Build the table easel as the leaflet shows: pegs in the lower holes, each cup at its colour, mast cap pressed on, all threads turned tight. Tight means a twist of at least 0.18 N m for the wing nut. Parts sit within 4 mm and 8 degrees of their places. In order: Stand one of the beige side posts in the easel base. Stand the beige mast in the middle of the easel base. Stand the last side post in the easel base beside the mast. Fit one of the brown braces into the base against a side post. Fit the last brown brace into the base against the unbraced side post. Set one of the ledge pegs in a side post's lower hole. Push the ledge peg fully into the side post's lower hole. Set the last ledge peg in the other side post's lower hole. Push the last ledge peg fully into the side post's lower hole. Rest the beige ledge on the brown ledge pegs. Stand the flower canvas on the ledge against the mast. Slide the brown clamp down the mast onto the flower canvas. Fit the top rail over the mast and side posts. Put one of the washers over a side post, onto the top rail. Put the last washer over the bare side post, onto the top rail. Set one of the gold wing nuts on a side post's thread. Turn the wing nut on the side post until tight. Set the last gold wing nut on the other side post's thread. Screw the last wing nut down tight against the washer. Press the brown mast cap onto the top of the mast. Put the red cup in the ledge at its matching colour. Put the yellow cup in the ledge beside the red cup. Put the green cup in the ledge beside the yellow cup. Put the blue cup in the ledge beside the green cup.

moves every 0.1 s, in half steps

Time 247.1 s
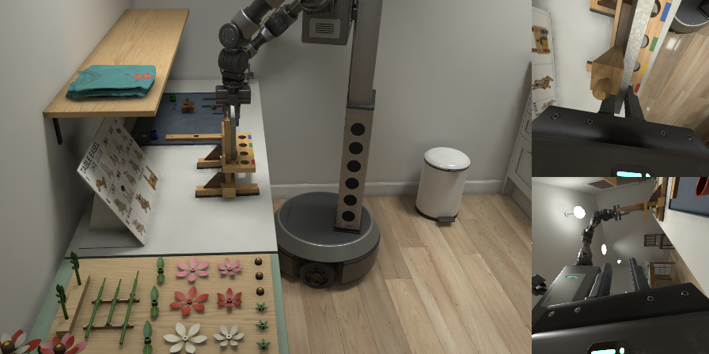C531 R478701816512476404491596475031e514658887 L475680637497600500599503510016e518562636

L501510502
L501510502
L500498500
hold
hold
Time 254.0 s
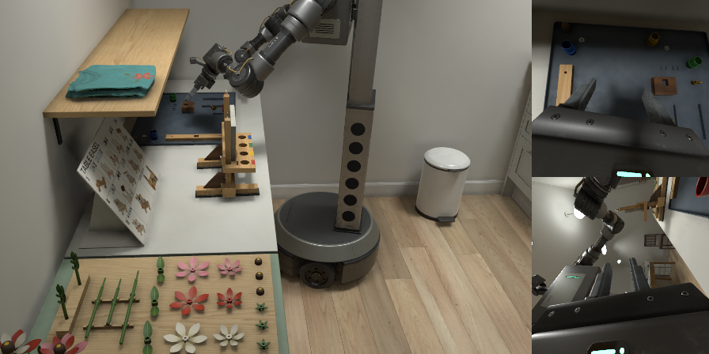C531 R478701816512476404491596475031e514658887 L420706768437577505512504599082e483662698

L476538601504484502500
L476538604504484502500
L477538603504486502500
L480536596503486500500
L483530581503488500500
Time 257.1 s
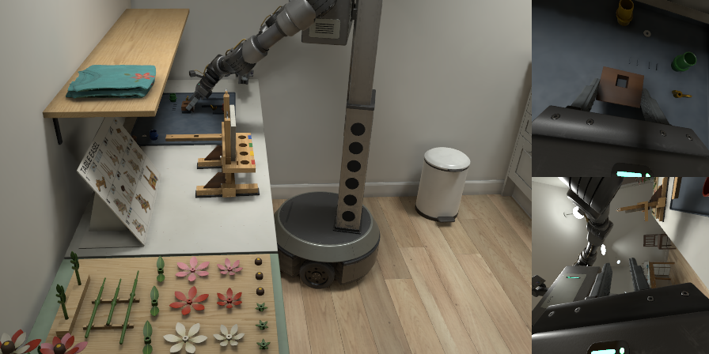C531 R478697817512477403490597476031e517658891 L412731801436577496494500600069e478656740

L505448506501500502500
R500498500 L509432521505502504500
L515422536508502504500
L525418559512506503500
L534416577515508506500
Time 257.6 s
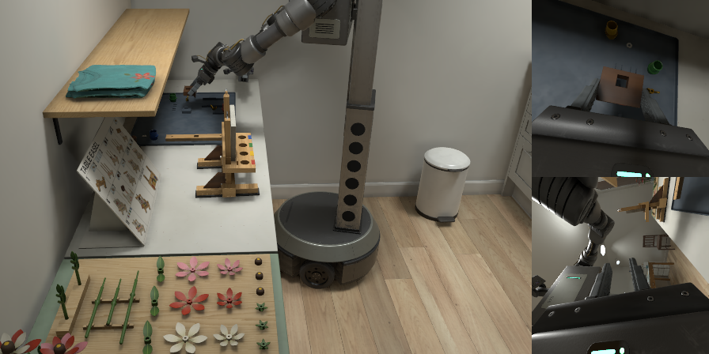C531 R478696817512478403490597477031e518658892 L415713809434575502497494600069e475655737

L538412589519508508500
L539412591519508508500
L539412591519510508500
L539414591519510508500
L537416588519508508500e503484543
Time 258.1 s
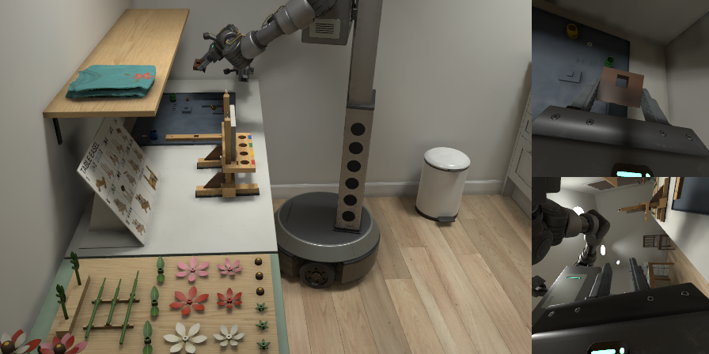C531 R478696817512478403490597476031e518658892 L426690832430568520506477597069e475651746

L536420583518508507500
L527440562514506505500
L517462539508504504500
L509482518
L504494505503502500500
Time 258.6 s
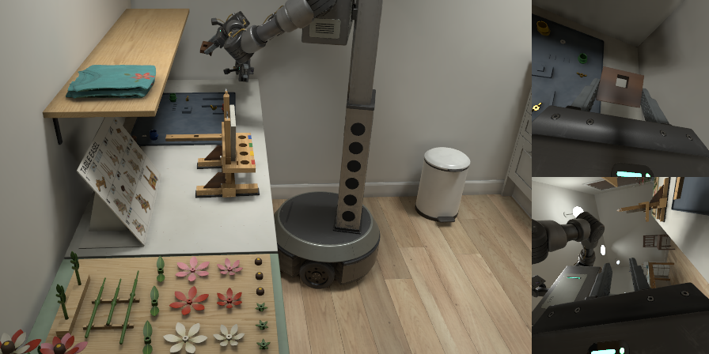C531 R478696817512478403490597476031e518658892 L432677847428563530511468594069e476648754

L500498500
hold
hold
B500500505
B500500513
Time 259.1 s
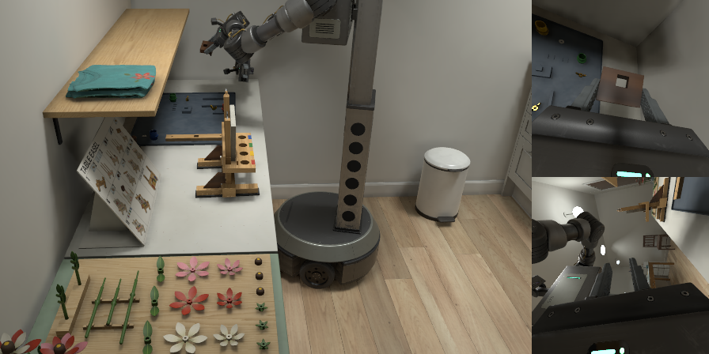C531 R478696817512478403490597476031e517658892 L432676846428563530511467594069e476648753

B500500523
L499500496 B500500532
R499500496 B500500541
L499500496 B500500549
B500500555
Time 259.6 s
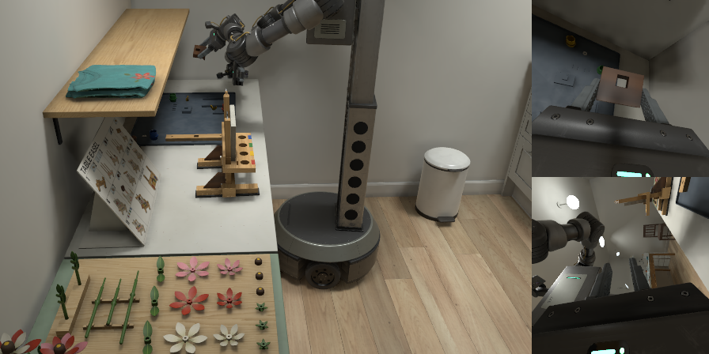C531 R474696803524478406493597475031e503658883 L424676826425563521499467595069e480648740

B500500562
B500500568
R500498497 L500498497 B500500573
B500500577
B500500580
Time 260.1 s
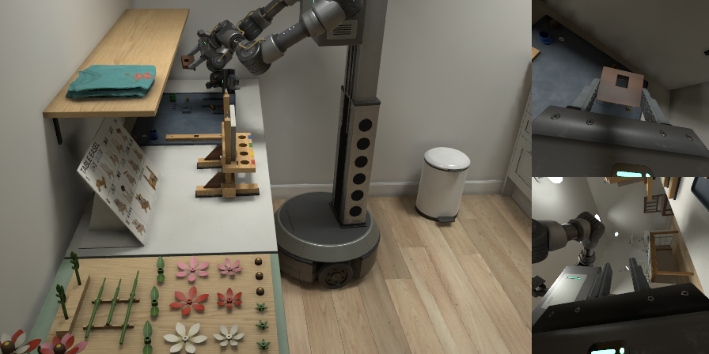C531 R472696779545478414499597474031e479658861 L417676790422563503477467592069e494648716

L502500499 B500500581
L502500499498498501500 B500500581
B500500582
L500498500500500500500 B500500579
B500500575
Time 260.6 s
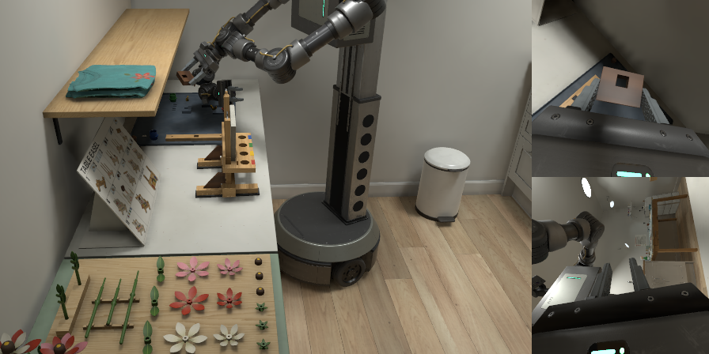C531 R478696744571478434508597476031e460658827 L423676736426563477448468579069e517648694

B500500573
B500500569
B500500562
L501498502 B500500555
B500500549
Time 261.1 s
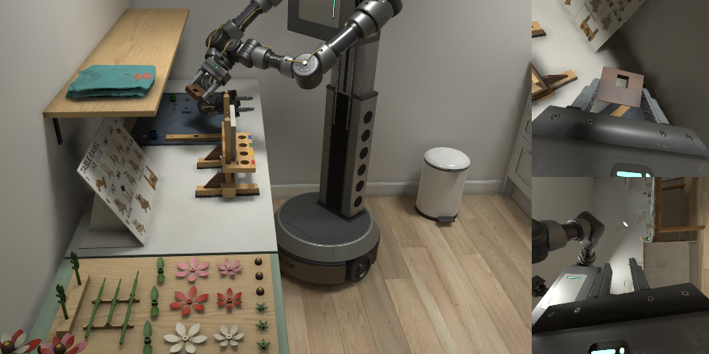C531 R489696723585478452513597478031e452658797 L437676703433563461431468565069e540648682

L500500503 B500500540
R500500503 L500500503 B500500531
B500500522
L498498504 B500500513
R498500501
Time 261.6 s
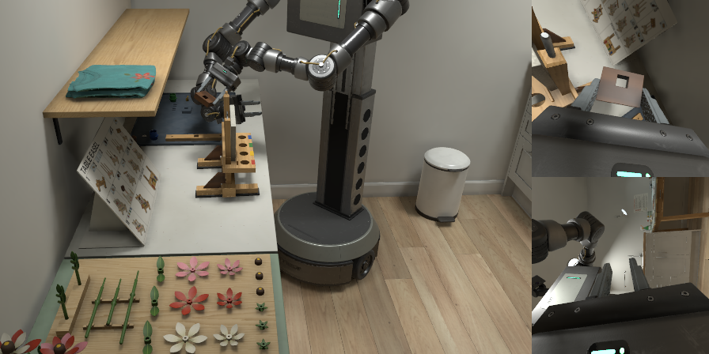C531 R497696712590478463516597480031e451658783 L448676686438563452424468556069e551648678

hold
hold
hold
hold
L500486500502502506500
